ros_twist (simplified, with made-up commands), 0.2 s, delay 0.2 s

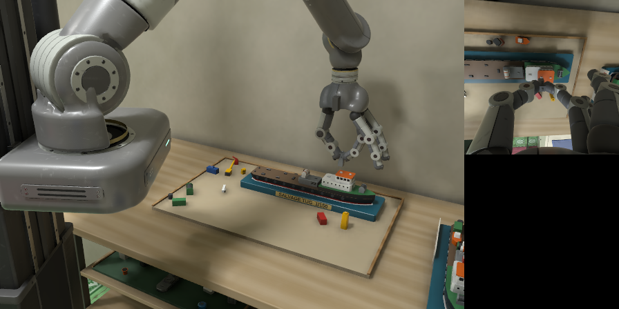R 535 381 147, 7 -3 -100, 89 -45 7, 3, tips 0 -13 175, 30 95 176, 0 13 178, -30 95 176. Base. Camera 332 -660 567, -6 92 -39, 100 7 1

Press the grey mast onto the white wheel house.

twist: {linear: {x: -0.001, y: -0.001, z: -0.012}, angular: {x: 0.01, y: -0.01, z: 0.01}}
gripper: {position: 0.000}
thumb: {thumb_x: 0.000, thumb_y: 0.000, thumb_z: 0.000}
index: {index_x: 0.000, index_y: 0.000, index_z: 0.000}
middle: {middle_x: 0.000, middle_y: 0.000, middle_z: 0.000}
ring: {ring_x: 0.000, ring_y: 0.000, ring_z: 0.000}
cmd_vel: {linear: {x: 0.000, y: 0.000}, angular: {z: 0.00}}
